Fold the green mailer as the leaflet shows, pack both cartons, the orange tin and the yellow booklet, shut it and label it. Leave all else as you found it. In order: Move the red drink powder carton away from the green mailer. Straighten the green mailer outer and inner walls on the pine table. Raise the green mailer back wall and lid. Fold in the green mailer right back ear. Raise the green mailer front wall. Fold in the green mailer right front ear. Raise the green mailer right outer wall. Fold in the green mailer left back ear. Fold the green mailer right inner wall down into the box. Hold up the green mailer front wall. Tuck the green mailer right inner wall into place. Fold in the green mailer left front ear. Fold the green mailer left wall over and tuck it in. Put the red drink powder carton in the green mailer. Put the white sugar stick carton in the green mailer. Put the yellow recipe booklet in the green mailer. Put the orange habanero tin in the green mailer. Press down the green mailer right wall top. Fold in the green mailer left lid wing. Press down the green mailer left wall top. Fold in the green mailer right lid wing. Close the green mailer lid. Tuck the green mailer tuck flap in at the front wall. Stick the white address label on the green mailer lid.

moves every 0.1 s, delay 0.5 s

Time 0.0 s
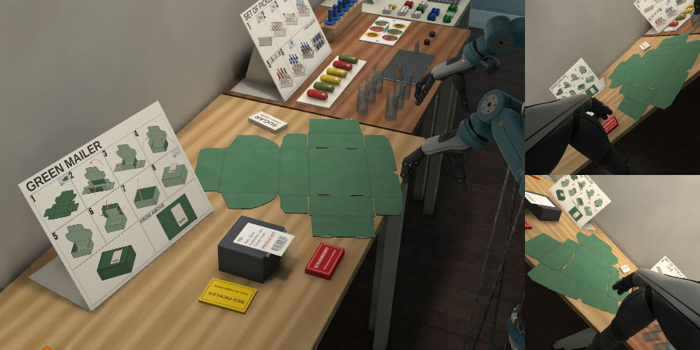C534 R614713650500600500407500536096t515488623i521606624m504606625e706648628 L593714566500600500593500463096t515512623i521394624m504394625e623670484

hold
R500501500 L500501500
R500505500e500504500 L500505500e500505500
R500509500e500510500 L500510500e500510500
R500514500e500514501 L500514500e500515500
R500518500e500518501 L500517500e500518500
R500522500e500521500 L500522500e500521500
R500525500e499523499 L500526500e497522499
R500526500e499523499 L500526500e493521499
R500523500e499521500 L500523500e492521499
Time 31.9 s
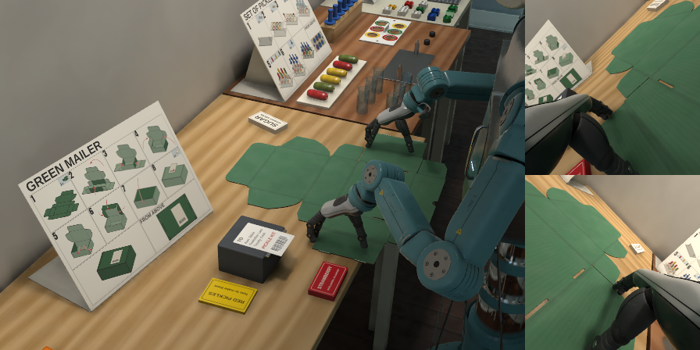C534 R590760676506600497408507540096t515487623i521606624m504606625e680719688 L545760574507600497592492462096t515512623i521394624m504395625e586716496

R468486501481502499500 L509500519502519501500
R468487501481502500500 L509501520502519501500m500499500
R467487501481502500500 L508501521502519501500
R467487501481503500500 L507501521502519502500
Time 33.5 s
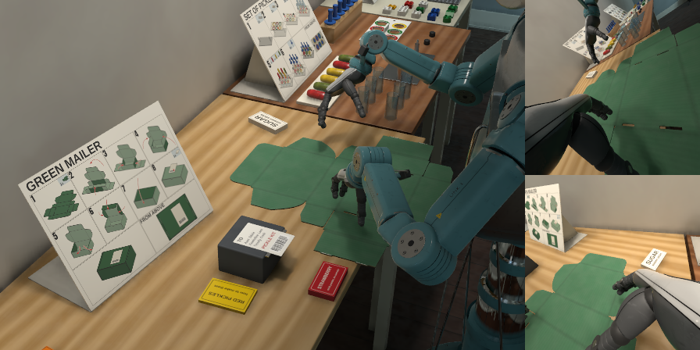C534 R555736673505569428414540531096t515488623i521606624m504606626e640718687 L554753596499600501534502406096t515512623i521394624m504394625e575710502

hold
hold
hold
B498499499
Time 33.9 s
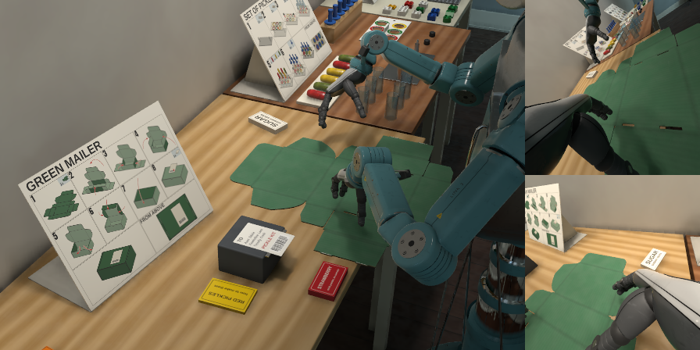C534 R555736673505569428414539532096t515488623i521606624m504606626e641718687 L554753596499600501534502406096t515512623i521394624m504394625e575710502

B490493494
B478484486
B467476479
B463473477
B466476479
B476483485
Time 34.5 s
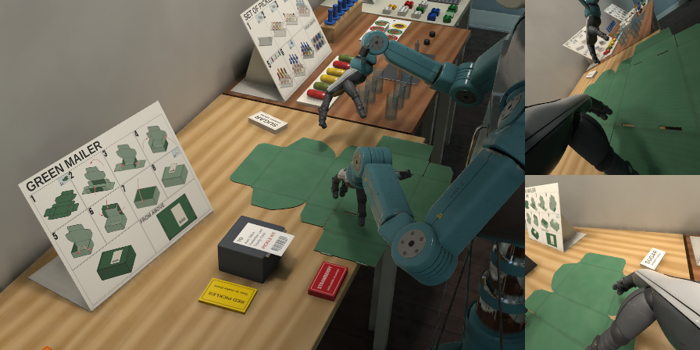C534 R556736674505569428414539532096t515488623i521606624m504606626e641718687 L554753597499600501534502406096t515512623i521394624m504394625e575710502

R498500498500500500500 B489493493
hold
R497501499
hold
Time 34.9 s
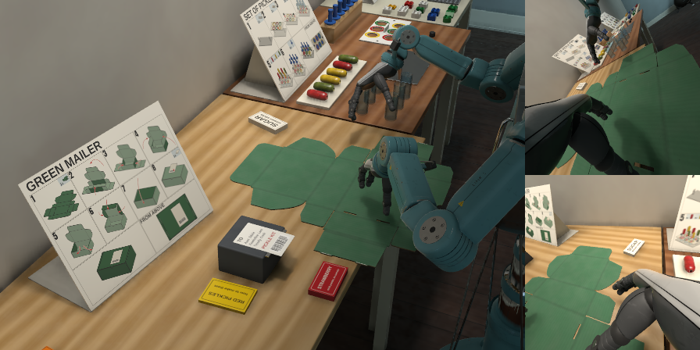C534 R579736685500569428416539537096t515488623i521606624m504606626e662718692 L573753608499600501528502404096t515512623i521394624m504394625e586710511

hold
hold
hold
hold
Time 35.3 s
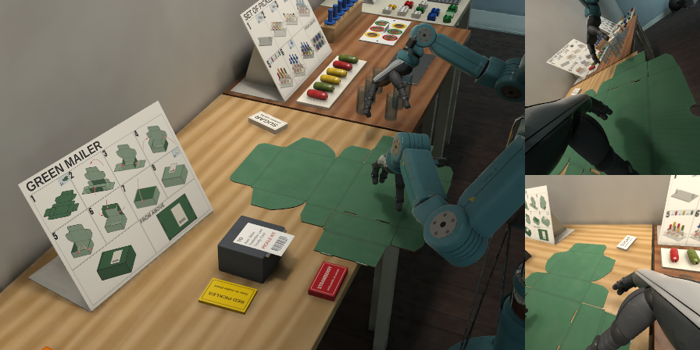C534 R586736687499569428417539539096t515488623i521606624m504606626e674718693 L578753611499600501526502403096t515512623i521394624m504394625e592710515

hold
hold
hold
hold
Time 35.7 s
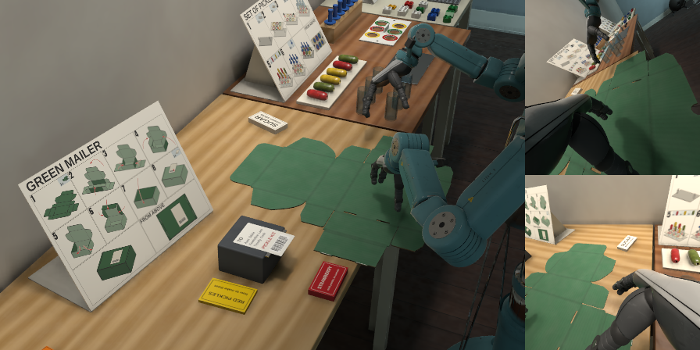C534 R586736687499569428417539539096t515488623i521606624m504606626e673718693 L578753610499600501526502403096t515512623i521394624m504394625e591710514

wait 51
R495499502493502500500 L499511503
R490498504486503500500 L498521506500499500500
R488498506483503501500 L499521506
R488499505483504501500 L500515502501499500500
R489499505483504500500 L501507499505500502500
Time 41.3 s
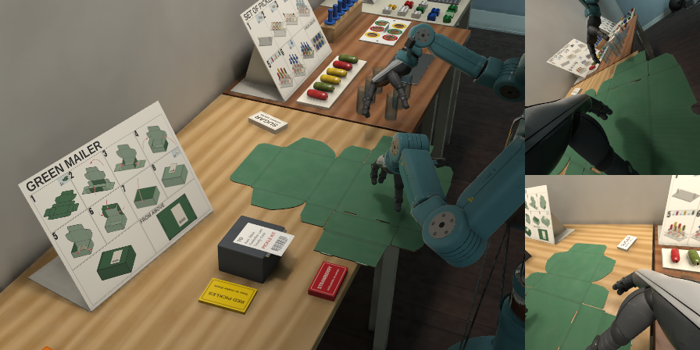C534 R586736687499569428417539539096t515488623i521606624m504606626e673718693 L578753611499600501526502403096t515512623i521394624m504394625e591710515

R489499505483504500500 L502502498509501505500
R488499505483504500500 L502501497511501507500
R488500505483504500500 L503501496512502507500
R488501505483504501500 L503501496513503507500
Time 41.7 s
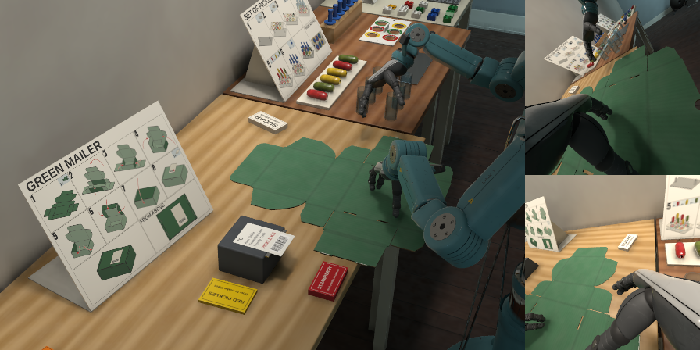C534 R583735689496556417418545535096t515488623i521606624m504606626e669717693 L578759612500600501527501404096t515512623i521394624m504394625e593713516

R489501505483504501500 L503501496512503507500
R489501505483504500500 L503502496512503507500
R488501502485504500500 L503502497511504507500t501499500
R485501486491503500500 L501503498507503504500m501500500
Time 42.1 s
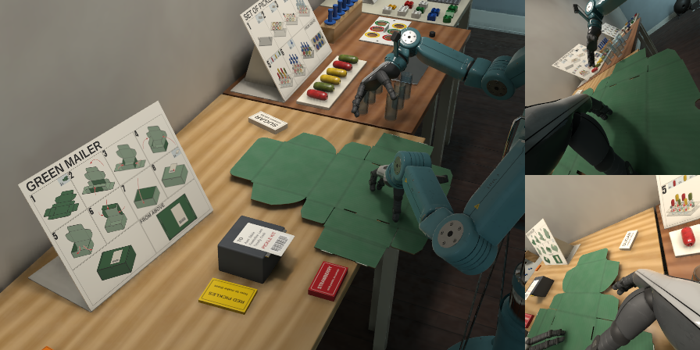C534 R578734690491533406419553527096t515488623i521606624m504606626e663715692 L578760612494599512526513404096t515513622i521394624m504394625e597714512

R483501469 Lt502498500
R482501461
R482501460500500500500 Lt502496501
R482500460 Lt502495501
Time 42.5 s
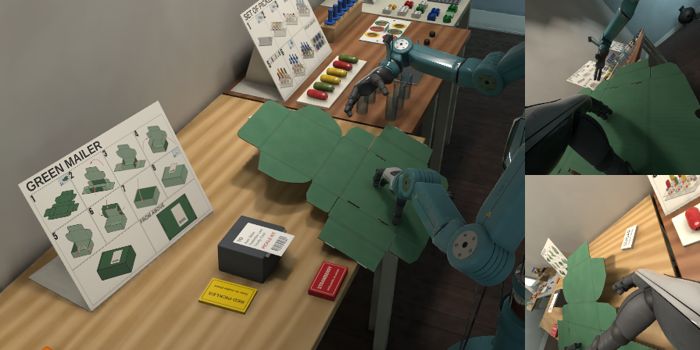C534 R573733692485508401420557517096t515488623i521606624m504606626e656711691 L579760612485594529520532407096t514513622i521394624m504394625e602714504

R482502464 L499503501500500500500t502494501m500501500
R487511478 L498503502496498497500
R492521494500500501500 L496503504492496494500
R494525502501500502500 L496503505489496493500
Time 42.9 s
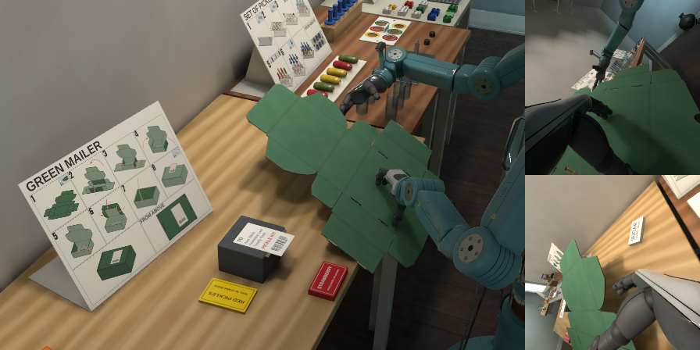C534 R566733682483500401420559514096t515488623i521606624m504606626e653714685 L579760611482592535516538409096t515513622i521394624m504393625e604713502

R496522503502500502500 L496504504487497493500m499502501
R503509499503500504500 L496505503487497492500t499498501
R510494496504500507500 L496505503487497492500
R516485494505500508500e527521495 L496506503486498493500m498502501
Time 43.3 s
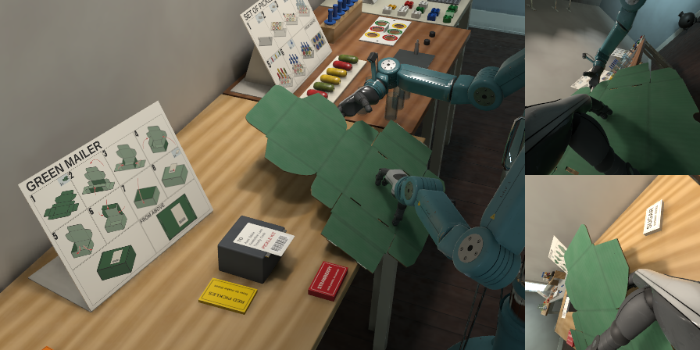C534 R559735667483500401420558514096t515488623i521606624m504606626e651716678 L579760611483593532517535408096t516510622i521394624m505392625e603713503

R519481493505500509500e532520499 L496507502486499493500t499501500m498501501
R525481489506500513500e540521502 L497507500489499495500t499503500m497500501
R532484484507499516500e545522498 Lt499504500
R536490482508499517500i500498501
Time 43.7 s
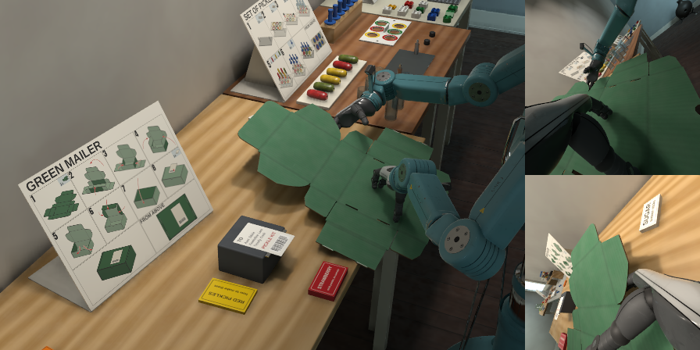C534 R558743668483501401418555515096t515488623i521606624m504606626e648714678 L578760612492598516525517405096t517510622i521394624m505394625e598714510

R535496483508499517500 Lm497499501
R533501485508499517500i500497501m500500499e540512490
R532503485507499517500e539508492 L499506498497499500500m497499501
R529506486506499515500m499499500 L500506498495499506500
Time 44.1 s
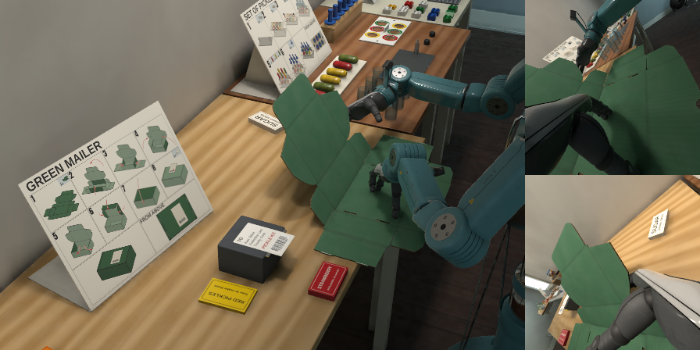C534 R566736665483507402411541519096t515488623i521607624m504606626e662723677 L578761613499600501527501404096t516510623i521394624m505395625e593713518

R526511488506499514500 L501506498493500512500
R523515490505500513500i501500500e523504486 L501506498493499515500m497499501
R522517490505500512500i501501500m500497501e524502492 L501505499493499516500
R522520490505499512500i500501500m500496501e521501491 L502505499493499516500
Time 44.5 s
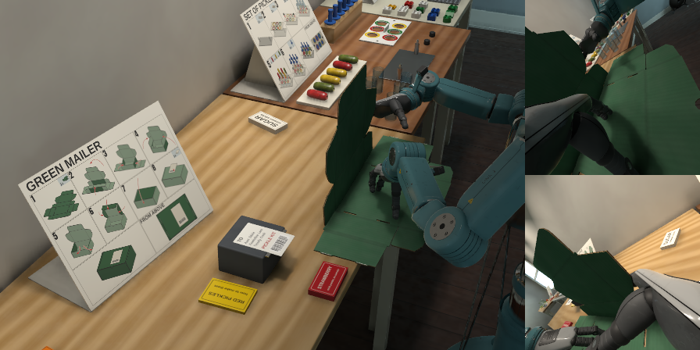C534 R581734658480515403404516522096t515488623i521606624m504607625e681731672 L578761613500600501527501404096t515512623i521394624m505395625e593714518

R520520491504499511500i500501500 L502504499493499515500
R512513494502500507500m500495501 L500504499495499510500m501501500
R503504498501500501500m500493501 Li500502501m502501499
R489491504498499493500m500492501 L498503499499500498500
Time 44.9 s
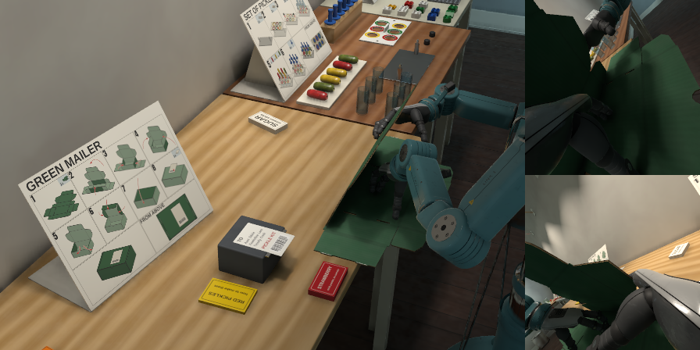C534 R593738652477520405403492522096t515488623i521604625m504609625e693733666 L578761613484599497526501403096t515512623i521394624m503393625e595715519

R477479510495499487500m500492501 L498503499499499494500i500503501
R471477513493500484500 L498502499500499493500
R470480514493500483500 L498502499500499493500i501503501
R469485514493500483500 L498503498500500494500i501504501
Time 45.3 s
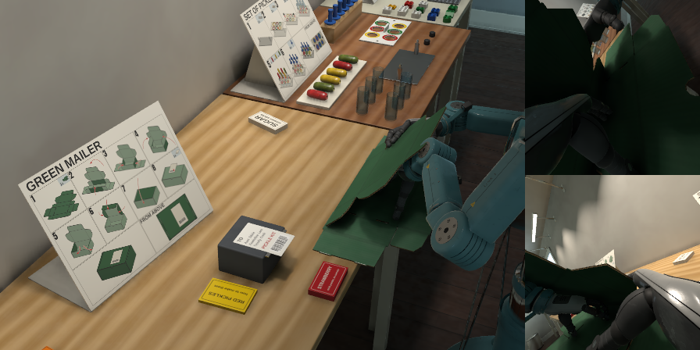C534 R600745649473521406405476521096t515487623i522605624m504610625e700734662 L578761613465593491527501404096t515512623i521392623m502393626e598719521

R468489514493500484500m500500501 L498503498500500494500
R466495515495500484500 L498503498500499493500
R465499518498499484500m500501500 L498503498500499493500m501499500
R470502526502498485500m500503499 L498503498500500493500i501504501
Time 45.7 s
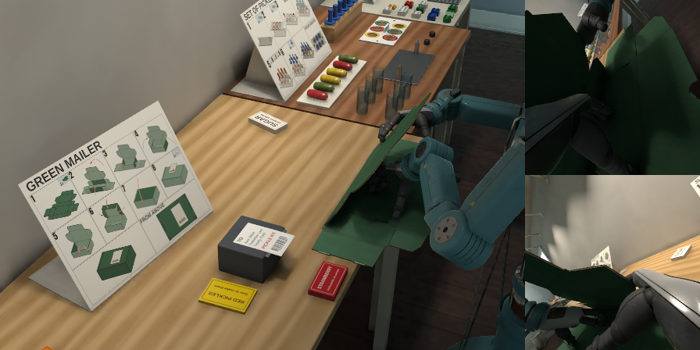C534 R593738652477519405403492522096t515487623i522605624m504604625e694732669 L578761613470595492527500404096t515512623i520393624m503394625e597718521

R479503534506497487500 L499503498500500493500i501504501
R493503542510497490500 L499504498500500493500i500506502
R505503546513496493500 L499504499500500493500i500507502m501500501
R512508542514495495500 L499504499499500492500i500508502
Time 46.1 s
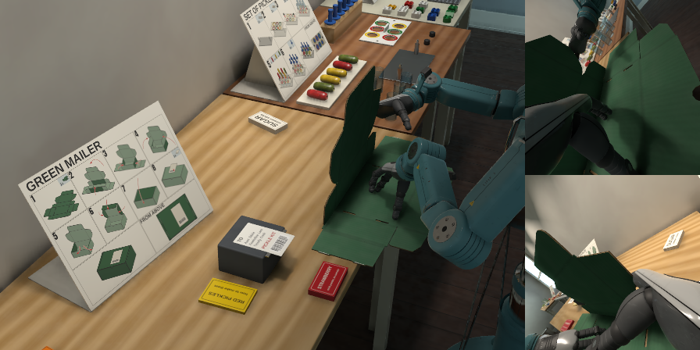C534 R579734658482515403404518520096t515488623i522605624m504603626e680728678 L578761613478597494527500404096t515512623i521394624m503394625e596717520

R515515532515494496500 L499504498499500492500
R518527512515494497500 L500505498499500492500i499506502
R519533496513495498500 L500505498499500493500i499506502
R512524492508497499500 Li499504501m502499501
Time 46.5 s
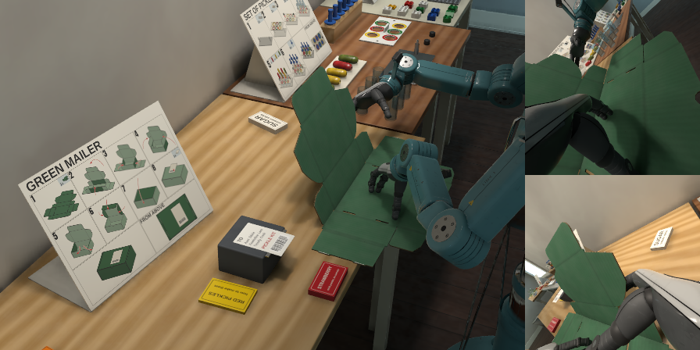C534 R571735672490524403408535518096t515488623i522606624m504606625e666718689 L578761613487599497527501404096t515512623i522397624m504394625e595715519

R504509496 Li500501500m502499501
Li500499499
Li500498499
Lm501498500
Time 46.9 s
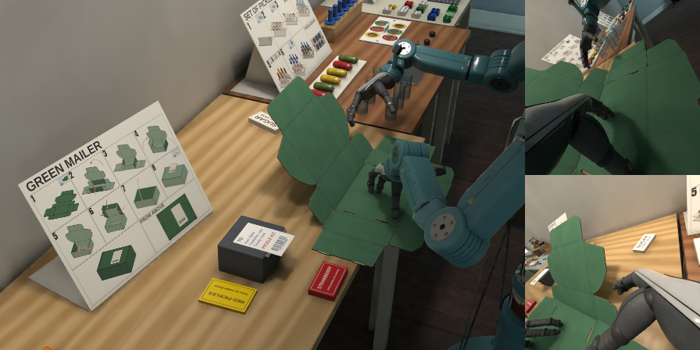C534 R578742685500544410409537519096t515488623i522606624m504606625e667713696 L577761613496600499527500404096t515512623i521402626m504394625e593714518

Li500495499
R499500501 Li500493499
R498500501 Li500493498
Li500496499
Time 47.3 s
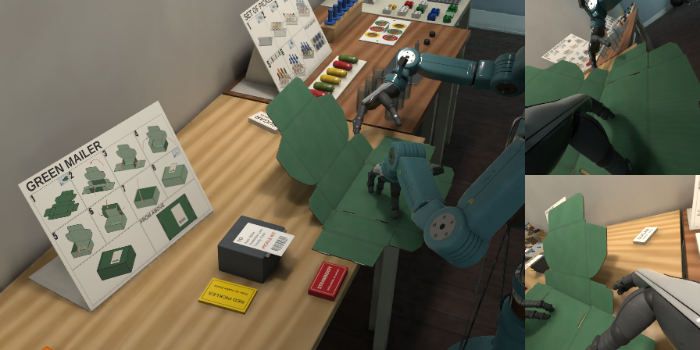C534 R581749683502550414409536519096t515488623i522606624m504606625e670715695 L577760613499600500527500404096t515512623i521404626m504394626e593713518

R499500500
hold
hold
hold
hold
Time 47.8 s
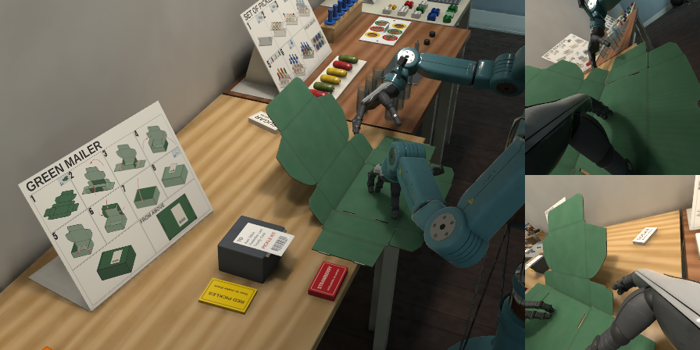C534 R581748683502550414409536519096t515488623i522606624m504606625e669715695 L577761613499600500527500404096t515512623i521396625m504394625e593713518

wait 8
Lm501499501
hold
hold
hold
hold
hold
hold
R507506488493504502500
R515510477487508503500 Lm501499500
R523503473483508503500
R525492474483507504500
R519489471485506503500
R509490465487505502500i500499500
R497495461492505502500
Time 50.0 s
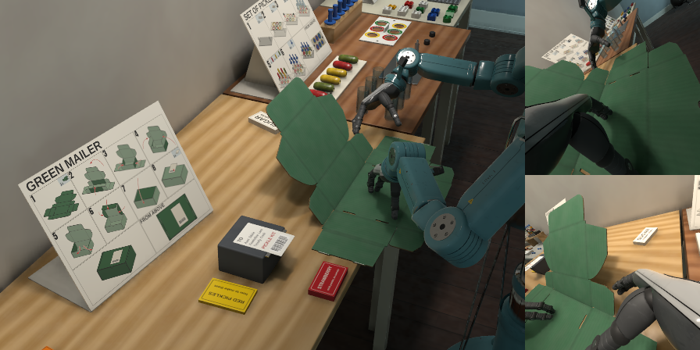C534 R581749681500547412409536519096t515488623i522606624m504606625e671717694 L577760613499600500527501404096t515512623i521394624m504394626e593713518

R487500460497506501500i500499500
R480505461501509499500 Lm501499501
R476508463503512498500 L501505499498500498500
R476509471504515498500
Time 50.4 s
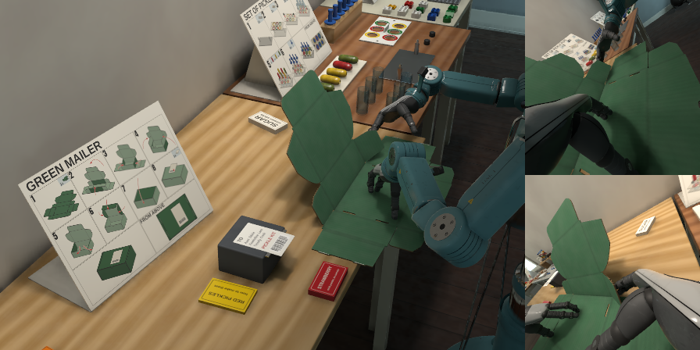C534 R590747669488526404409536522096t515488623i521607624m504606625e687725686 L577761613499600500527500404096t515512623i521394624m504394625e593713518

R479510481505515498500m500501500
R487507491503510499500
R497501499501502500500
R513492510498494500500
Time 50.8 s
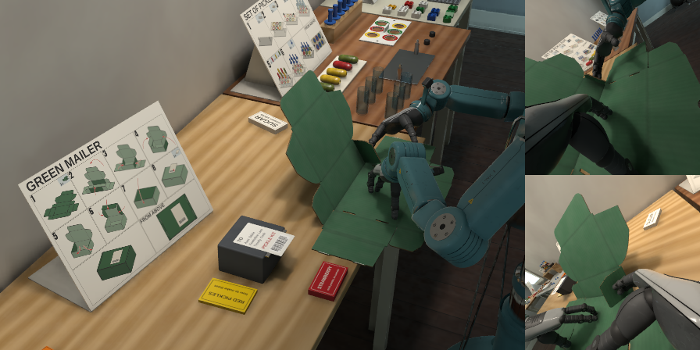C534 R586746653477520405412537529096t515488623i521606624m504606625e689730677 L577761613499600500527500404096t515512623i521394624m504394625e593713518

R526484521496489501500
R531483531496487502500
R531486536496488502500
R531488537497489502500
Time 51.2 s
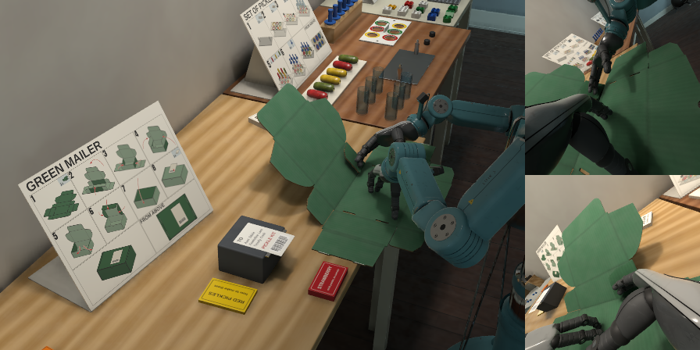C534 R577749644460526412420537547096t515488623i521605624m504606625e688733666 L577761613499600501528501404096t515512623i521394624m504393625e593714518

R533491534497489502500
R537496522498488504500
R542501508500487506500
R545506495501487506500 Lm500499500
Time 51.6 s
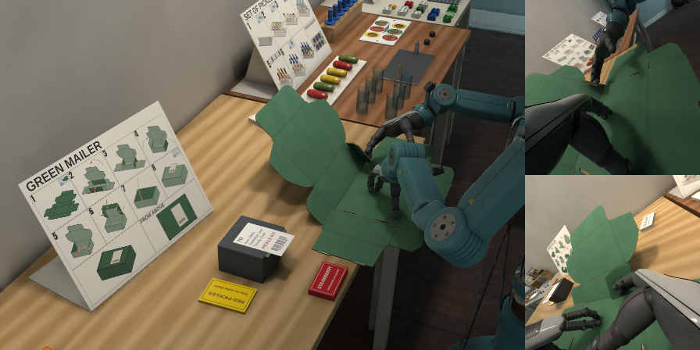C534 R586744651471522407414537535096t515488623i521605624m504606625e693730676 L577761613499600501528501404096t515512623i521394624m504394625e593713518

R544508489501487507500
R543508486501486507500
R543508486502486507500
R543508486502486507500
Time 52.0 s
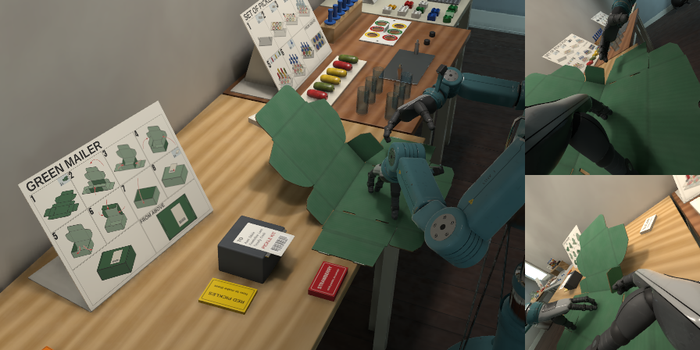C534 R601740664486518403408534519096t515488623i521605624m504607625e700725685 L577761613499600501528501404096t515512623i521394624m504394625e593713518

R540507487501487507500
R524505492500492504500
R508502497 L501505500
hold
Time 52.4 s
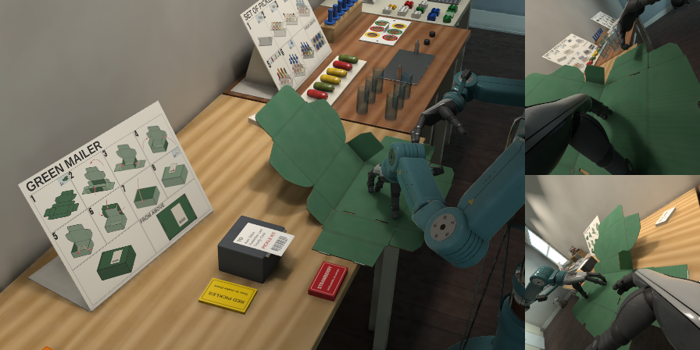C534 R621743660503519402403524502096t515488623i521605624m504607625e711724684 L577761613500600501528501404096t515512623i521394624m504393625e593714518

Lm501499501
hold
Ri500498501
Rt510507502i500503499m500502500
